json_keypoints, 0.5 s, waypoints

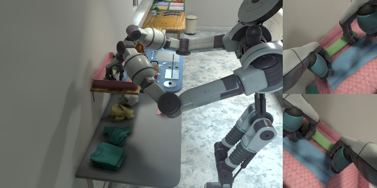R 824 -195 1111, -15 -1 -99, 98 16 -15, 26, tips 21 35 153, 29 81 154, 6 82 154. L 827 -35 1104, -15 1 -99, -97 18 15, 26, tips 21 -35 153, 30 -81 155, 6 -81 155. Base. Camera 456 1285 1892, 13 -82 -56, -99 -15 -1
{"right": {"points": [842.3, -194.9, 1230.0, 802.1, -199.1, 1114.8, 846.8, -191.9, 1108.0], "thumb": [21.3, 35.0, 153.1], "index": [29.5, 80.8, 154.1], "middle": [5.8, 81.5, 154.2]}, "left": {"points": [844.7, -36.4, 1222.5, 804.6, -31.4, 1107.2, 849.2, -39.5, 1100.4], "thumb": [21.3, -34.9, 153.1], "index": [29.7, -81.3, 155.1], "middle": [6.0, -80.9, 154.5]}, "base": [0.0, 0.0, 0.000]}

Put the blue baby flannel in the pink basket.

{"right": {"points": [841.2, -195.7, 1219.6, 802.4, -199.9, 1104.0, 846.5, -192.8, 1097.7], "thumb": [21.4, 35.0, 152.9], "index": [29.5, 79.8, 154.0], "middle": [5.8, 81.2, 154.2]}, "left": {"points": [844.5, -36.2, 1212.3, 804.9, -31.3, 1096.9, 848.6, -39.2, 1090.3], "thumb": [21.6, -35.5, 153.1], "index": [29.6, -80.5, 155.0], "middle": [6.0, -81.2, 154.5]}, "base": [0.2, 0.2, 0.000]}
